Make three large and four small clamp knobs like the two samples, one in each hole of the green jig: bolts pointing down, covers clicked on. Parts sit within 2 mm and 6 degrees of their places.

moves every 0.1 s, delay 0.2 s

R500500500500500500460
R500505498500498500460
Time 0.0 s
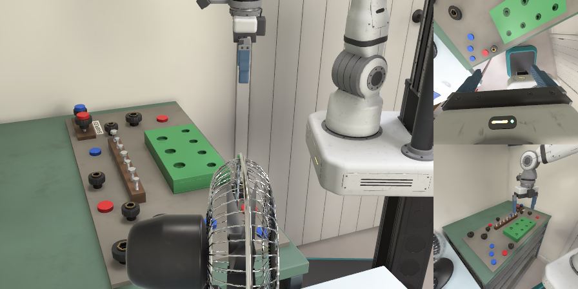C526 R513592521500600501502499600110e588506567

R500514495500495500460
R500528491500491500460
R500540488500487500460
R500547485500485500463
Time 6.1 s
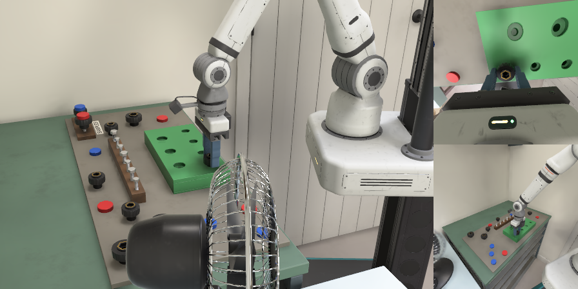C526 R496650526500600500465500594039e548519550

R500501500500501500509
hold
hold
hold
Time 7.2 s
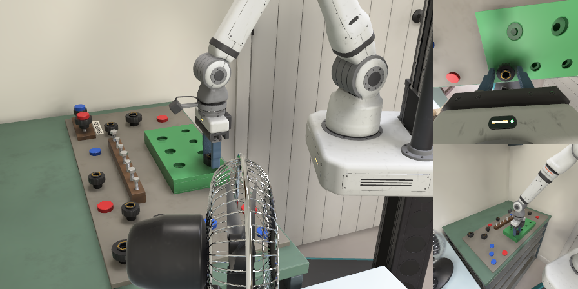C526 R496650526500600500465500594048e549518550

R470490470500507500500
R465494464500509500500
R462497461500509500500
R461500460500509500500
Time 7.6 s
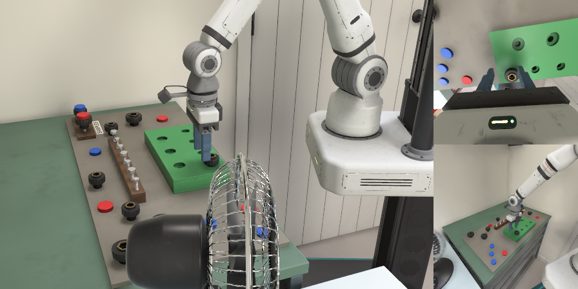C526 R489642519500600500470500596052e549519548

R461502460499510500500
R462503461499510500500
R462504462500510500500
R464506463500509501500
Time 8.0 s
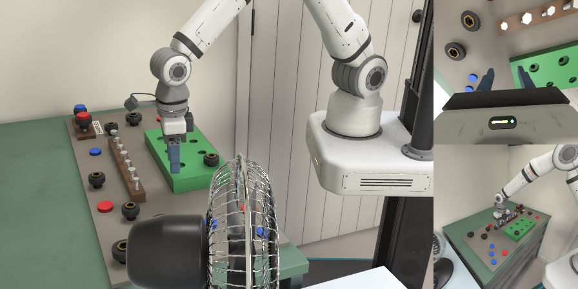C526 R472642503500600500484500599052e538528539

R468507468499508501500
R474507474499505501500
R482507482499503500500
R489508489
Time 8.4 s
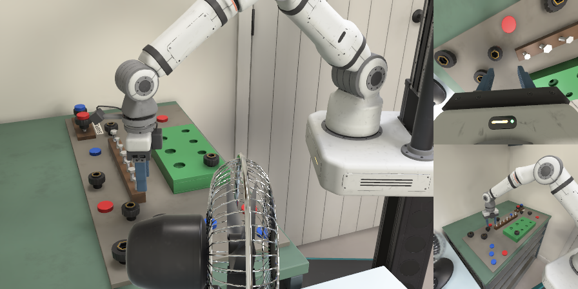C526 R457644488500600500497500600052e527541530

R495505495
hold
hold
hold
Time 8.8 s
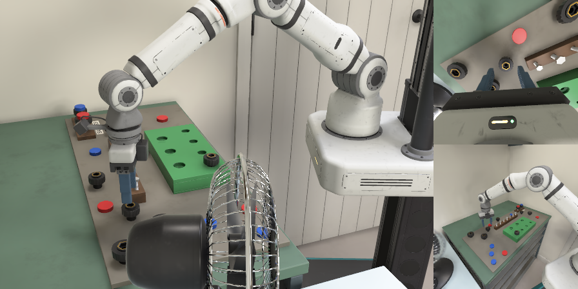C526 R452647482501600500500500600052e523548526

hold
R500507500
R500514501
R500521501
R500522500
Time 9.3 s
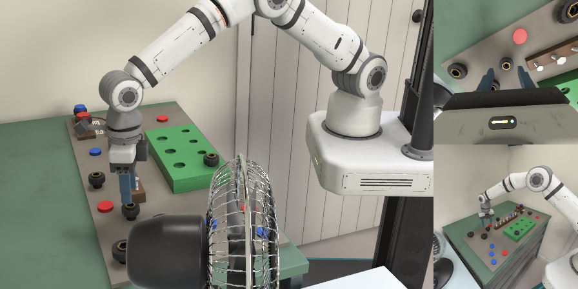C526 R452647482500600500500500600052e523549526

R500518500
R500512500500500500475
R500506500
hold
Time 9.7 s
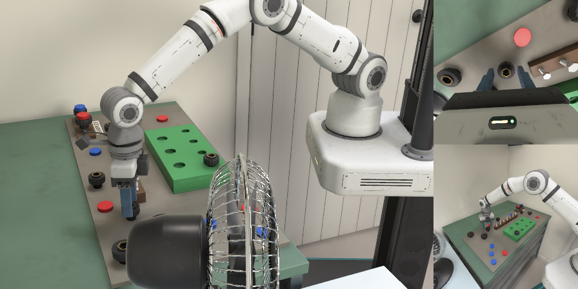C526 R452655482500600500500500600052e521552525

hold
hold
hold
hold
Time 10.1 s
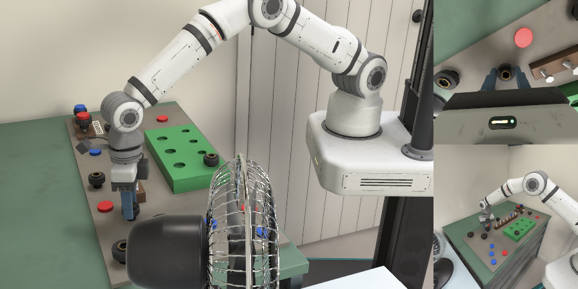C526 R452658482501600500500500600039e520553525

R500493501
R501485501
R504476506500498501500
R508472513501496500500
R516472526501494500500
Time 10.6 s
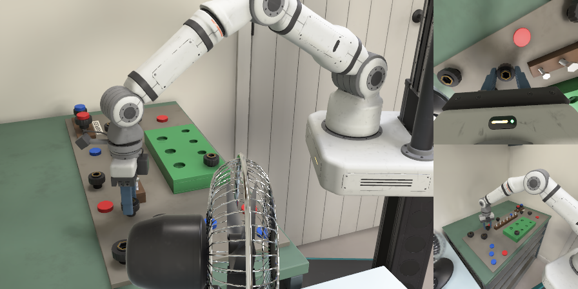C526 R452654483500600499500501600039e521552525

R523476537500493500500
R528481544500492500500
R529487547500492499500
R529494548501492499500
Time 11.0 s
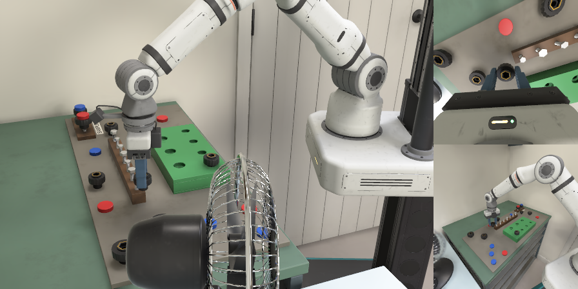C526 R458645492500600500492500600039e528539532

R530497549501492500500
R530499548501492500500
R530500548500492500500
R529503548500492500500
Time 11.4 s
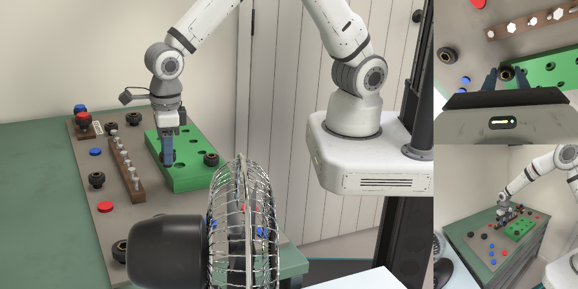C526 R472641514500600500479500598039e538527544

R528505547501492500500
R525507541501493499500
R520508533501495499500
R514508523
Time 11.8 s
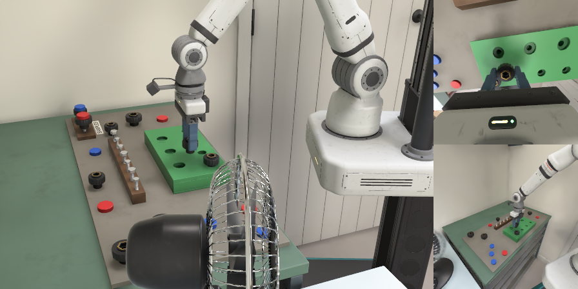C526 R484642534500600500468500595039e546519554

R509507514
R504505507
hold
hold
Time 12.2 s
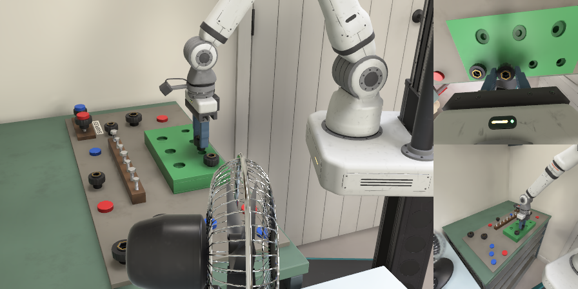C526 R489646542500600500465500594039e549517558

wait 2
R501501499
R501504499
R501506500
R500507500
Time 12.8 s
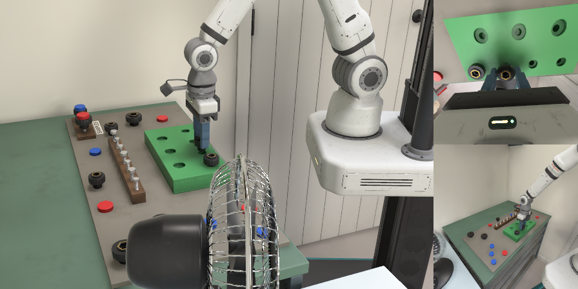C526 R490646542500600500465500594039e548517558

R500507500
R500506500
R500504500
R500503500
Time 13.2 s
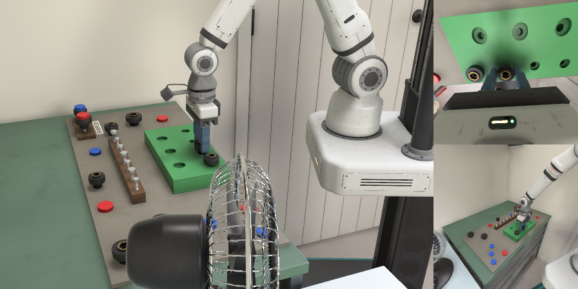C526 R490649542501600500465500594039e546518557

hold
hold
R500501500500500500510
R500501500500500500509
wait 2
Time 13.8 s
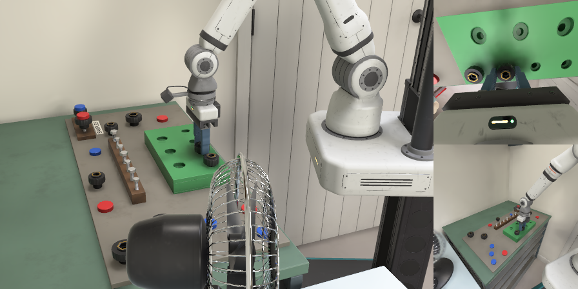C526 R490650542500600500465500594039e545519557

hold
hold
R500490500
R498481499500500501504
R485479493500503501500
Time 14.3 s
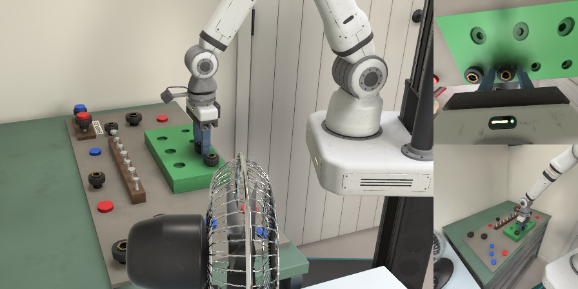C526 R490651542500600500465500594048e545519557

R470486487500506500500
R455492481500510499500
R449496478499512499500
R447498476499514500500
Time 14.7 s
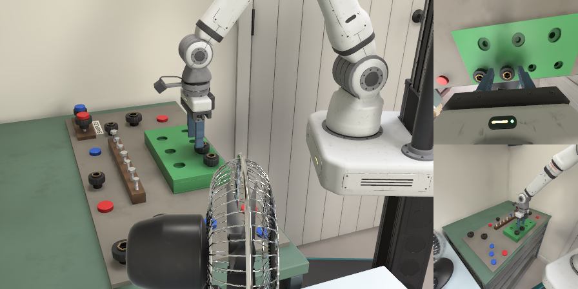C526 R484643540500600500469500595052e546518557

R447500476500514500500
R447500477500514501500
R446501477500514501500
R446503477500514501500
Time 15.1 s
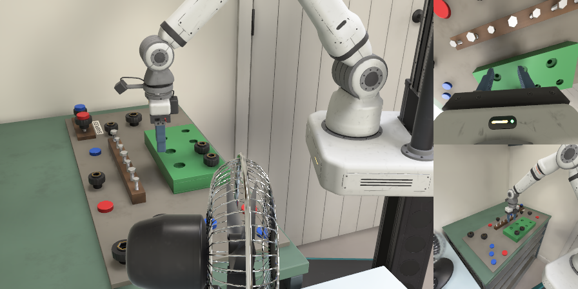C526 R462642530501600500487500599052e533528552

R448505477500513500500
R454505480499511500500
R462506483499508501500
R473507488
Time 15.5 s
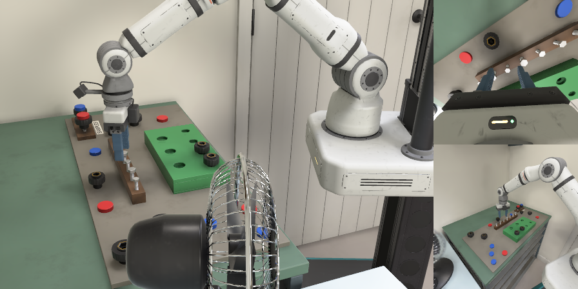C526 R440643521501600501507499600052e518543546

R483507492500501501500
R492504497
hold
R500500500
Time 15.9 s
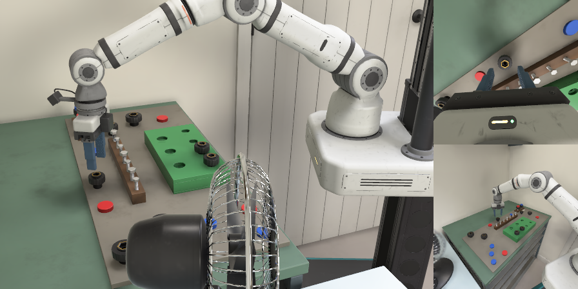C526 R427646516500600500514500599052e510556542

hold
hold
R501507500
R501514500
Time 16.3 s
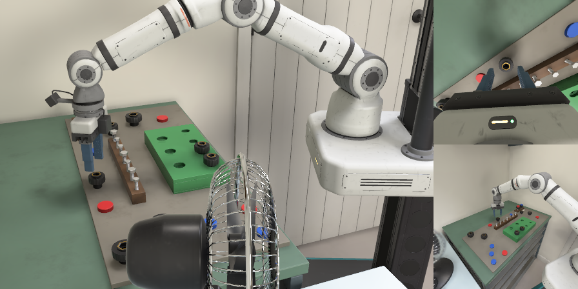C526 R426647515500600500514500599052e510557542

R501521500
R500522500
R500518500
R500512500500500500475
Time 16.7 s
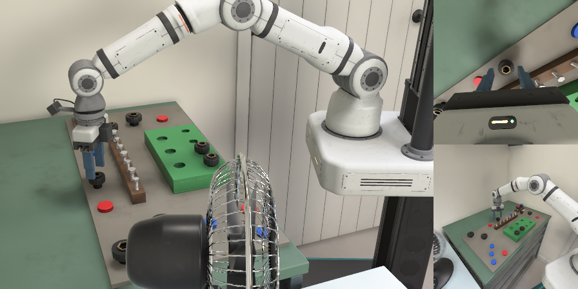C526 R427653515500600500514500599052e509558542

R501506500
R501503500
R500501500
hold
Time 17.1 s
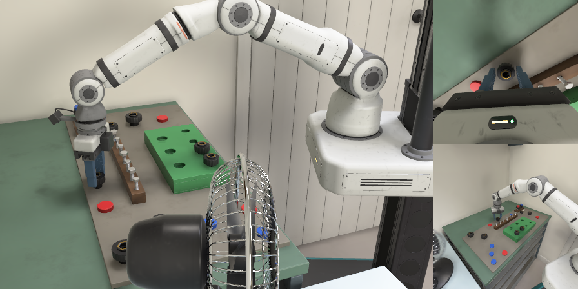C526 R427658515500600500514500599041e508561542

hold
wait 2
R500493500
R500486501
R503476502500498500500
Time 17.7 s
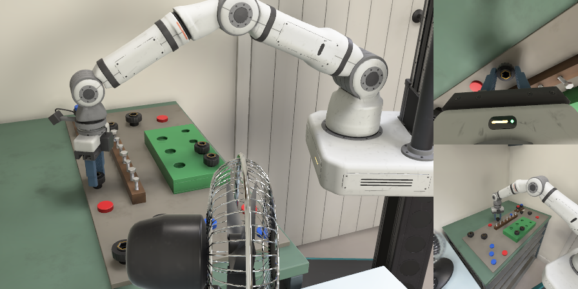C526 R427658515500600500514500599039e508561542

R508471506500496500500
R518468513500493500500
R528468522500491500500
R535473528500490500500
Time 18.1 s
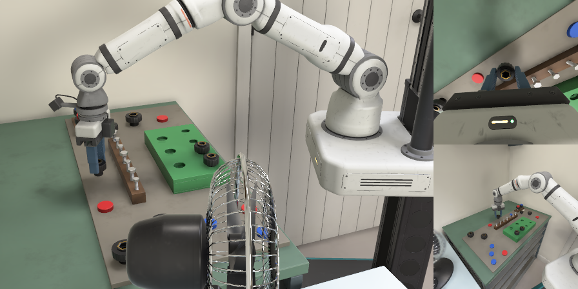C526 R429648517500600500510500599039e510556543

R538481530500490500500
R540488531501490499500
R542492532501490499500
R542495533500490499500
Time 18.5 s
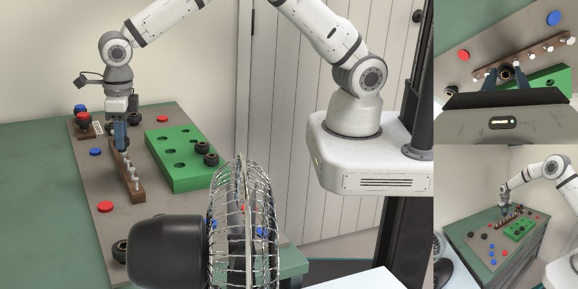C526 R444638528499600499496501600039e522538549

R542498533500490500500
R542502533501490500500
R542504532501490499500
R540507531501490499500
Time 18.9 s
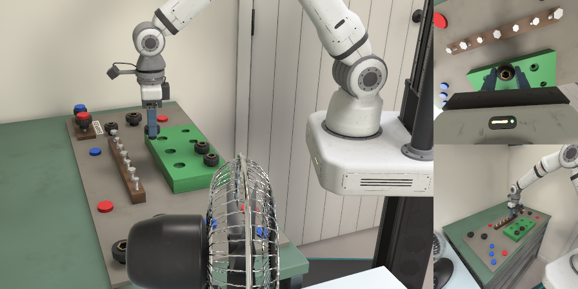C526 R461637542499600499481500598039e534526557

R538510530500491500500
R533513525500493500500
R525514520500495499500
R515514512501497499500
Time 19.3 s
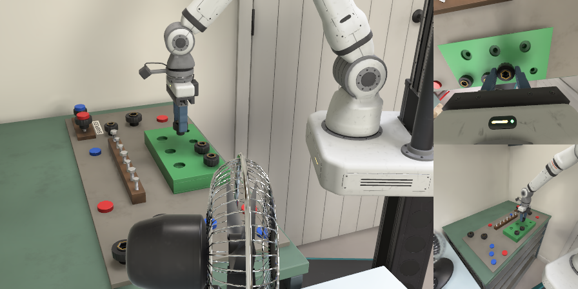C526 R478640554499600499468500595039e544519563

R508512507
R504507503
hold
hold
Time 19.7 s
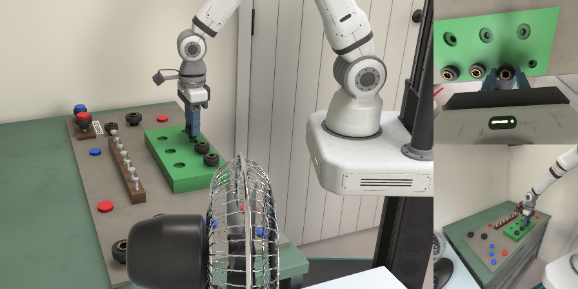C526 R484646559500600500465500594039e546518565

R500500499
hold
hold
hold
R500502500
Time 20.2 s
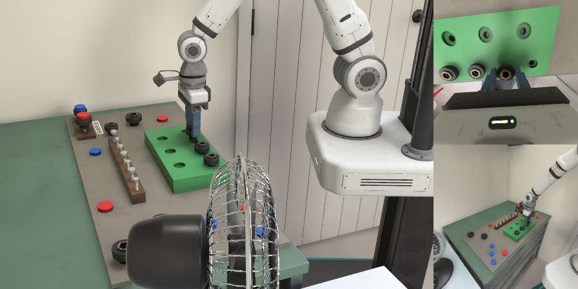C526 R484646559500600500465500594039e545518565

R501504500
R501506499
R500506499
R500507500
R500506501
